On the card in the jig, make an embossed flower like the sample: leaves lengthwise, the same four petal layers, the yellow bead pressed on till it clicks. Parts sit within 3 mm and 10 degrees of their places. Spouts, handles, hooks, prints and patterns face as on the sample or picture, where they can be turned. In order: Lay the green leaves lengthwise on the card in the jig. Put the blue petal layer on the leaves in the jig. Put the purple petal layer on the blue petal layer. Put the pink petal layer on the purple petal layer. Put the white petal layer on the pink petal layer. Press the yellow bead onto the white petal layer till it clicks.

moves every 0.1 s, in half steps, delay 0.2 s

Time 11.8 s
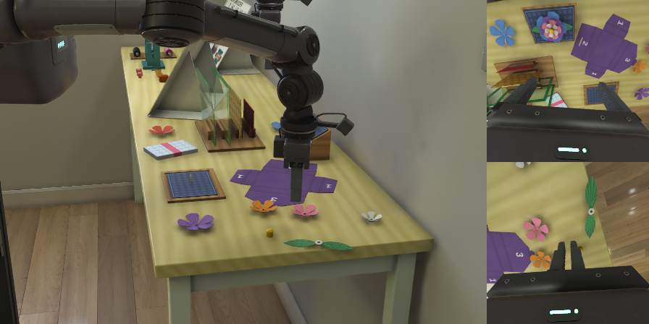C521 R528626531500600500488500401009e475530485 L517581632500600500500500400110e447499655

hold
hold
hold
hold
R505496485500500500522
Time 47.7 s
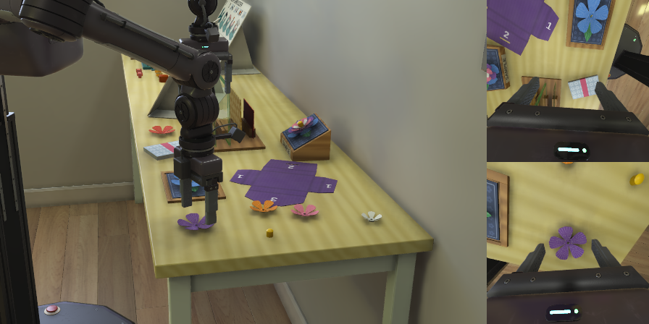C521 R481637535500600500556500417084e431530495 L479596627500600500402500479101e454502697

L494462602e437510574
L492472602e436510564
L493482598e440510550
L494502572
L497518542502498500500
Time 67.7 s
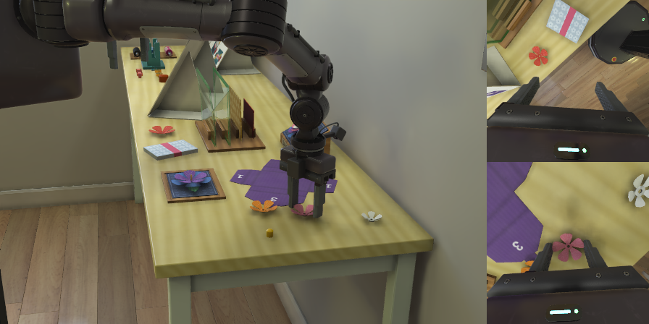C521 R535641549500600500570500429056e506534492 L428588657500600500443500418101e355508668

R499470499e500482500
R499462499
R499462499
R499468499
R499482499
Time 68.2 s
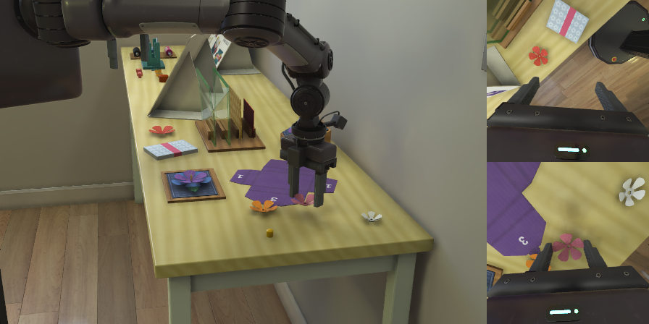C521 R535633549501600500570500429056e505530490 L428588657500600500443500418101e355507668

hold
hold
R487484504500498500500
R473472513500496500500
R448472528500494500500
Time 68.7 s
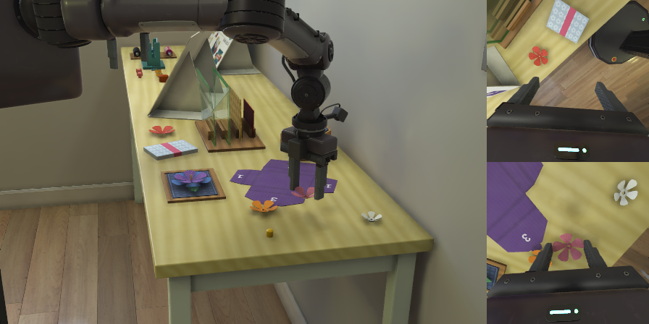C521 R534630550500600500571500429056e505529489 L428588657500600500443500418101e356507668

R424482541500490500500
R413490549500488500500e506494528
R409496551500490500500e506494540
R410500549500490500500e506500545
R410500549499488501500e506504551
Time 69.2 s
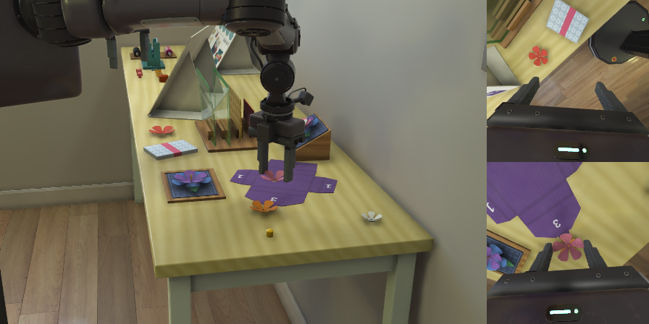C521 R515626561501600500576500435056e506527494 L428588657500600500443500418101e356507668

R412498551501488501500e504504559
R410500549501490501500e502506561
R409502548500490500500e499508569
R410504549500488500500e497510572
R414510548500488500500e492516574
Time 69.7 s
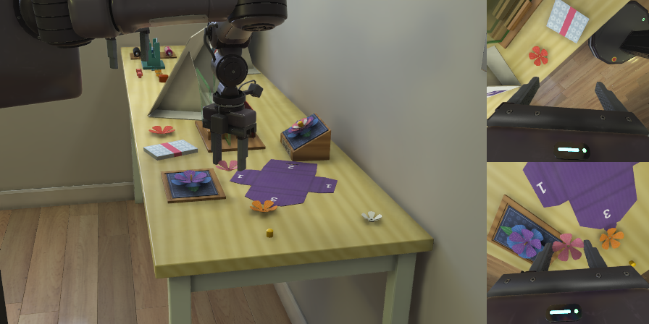C521 R490626575500600500583500444056e507528510 L428588657500600500443500418101e356507668

R423516542500490500500e487518574
R447524529501492501500e489516551
R470528513
R490518502501498501500
hold
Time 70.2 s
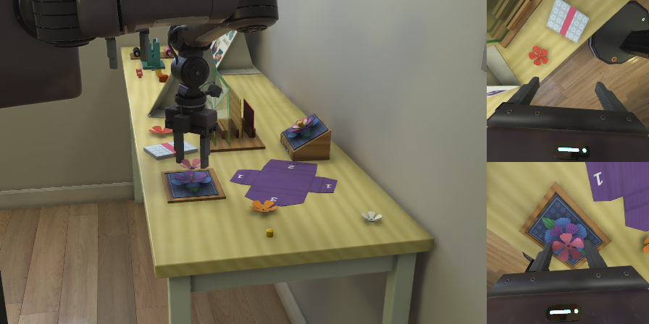C521 R472632586500600500587500451056e504532526 L427588657500600500443500418101e356507668

hold
R499498499
hold
R501504499
R504510499
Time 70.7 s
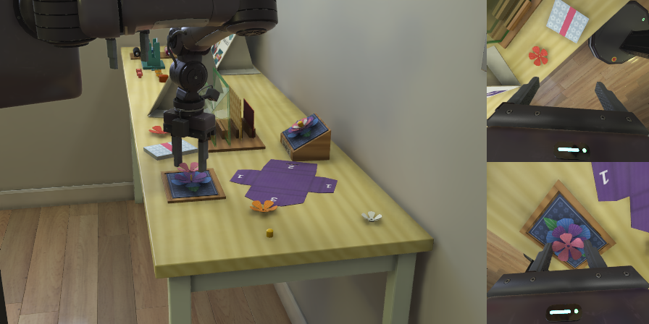C521 R472632586500600500587500451056e504533526 L427588657500600500443500418101e356507668

R503512500
R501510501
R500508500
R499510499
R500512497
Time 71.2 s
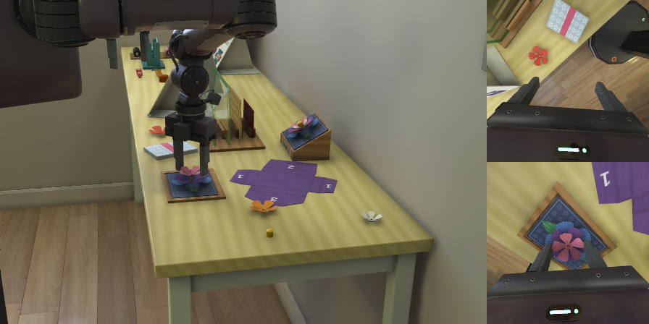C521 R473636586500600500587500451056e504535527 L428588657500600500443500418101e356507668

R500512497
R500508497
hold
hold
hold
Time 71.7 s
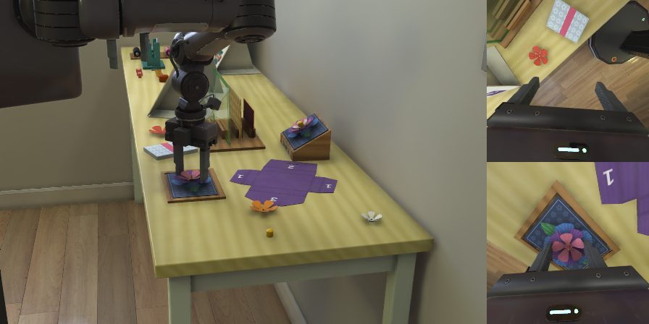C521 R473638586500600500587500451056e503536527 L428588657500600500443500418101e356507668

R500498497499500499513
hold
R499500499
hold
hold
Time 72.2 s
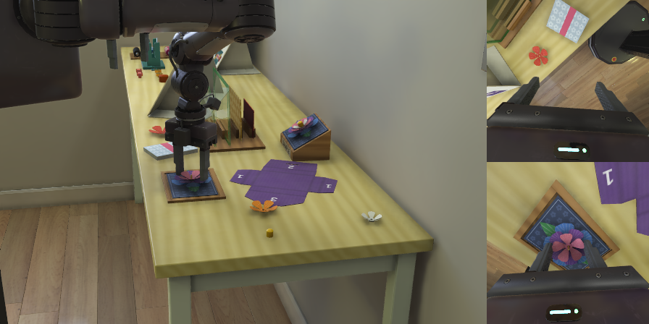C521 R473638586500600499587500451057e503536528 L428588657500600500443500418101e356507668

hold
R500486497
R500466497
R518452490501508499500
R548448474500518500500
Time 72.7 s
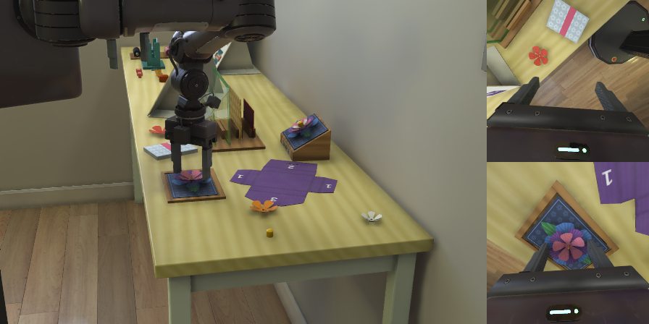C521 R473635586500600500587500451069e504535527 L428588657500600500443500418101e356507668

R575456464501524501482e513470435
R590476454500526500500e510480432
R597490452500526500500e506494436
R597496455500528500500e504496442
R597498455500528500500e501496450
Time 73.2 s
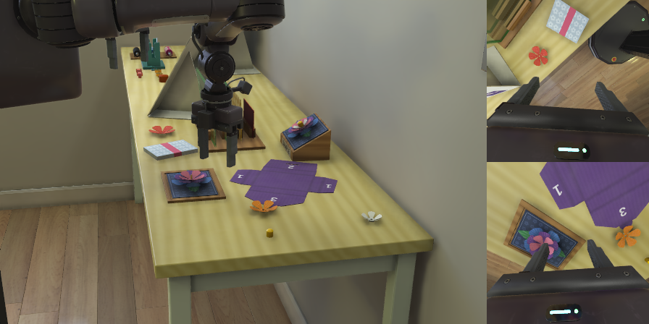C521 R497625576500600500573500432066e507529510 L428588657500600500443500418101e356508668

R596500454500526500500e499498458
R597500452500526497500
R598498454500526497500
R597498455500526500500
R596498454500526500500
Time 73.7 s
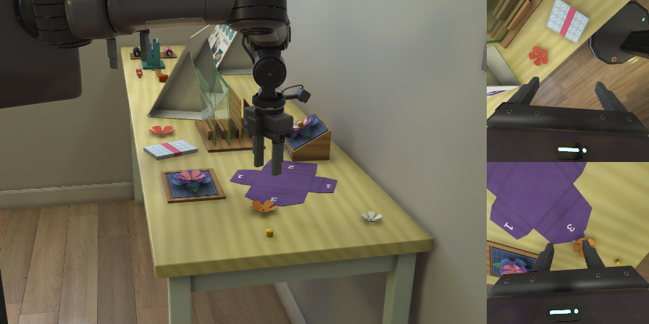C521 R524625563500600500553500415051e506528498 L428588657500600500443500418101e355508668

R596498454500526500500
R596498454500526500500e502500510
R594500455500526497500e502502524
R596502456500528497500e503512531
R591514458500526500500e506520548
